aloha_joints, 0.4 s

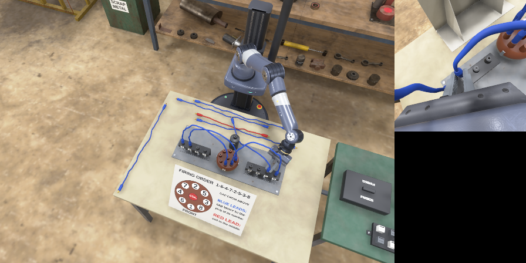R joints -37 67 37 -39 61 75, 703 333 157, 58 -25 -77, -39 -92 1, 15. Torso joints 539. Base. Camera 1329 211 1529, -45 -20 -87, -37 93 -3
[-0.649, 1.173, 0.645, -0.687, 1.058, 1.316, 0.14, 0.539, 0.000, 0.000, 0.000]

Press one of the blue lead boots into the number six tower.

[-0.651, 1.174, 0.647, -0.694, 1.057, 1.321, 0.00, 0.539, 0.000, 0.000, 0.000]
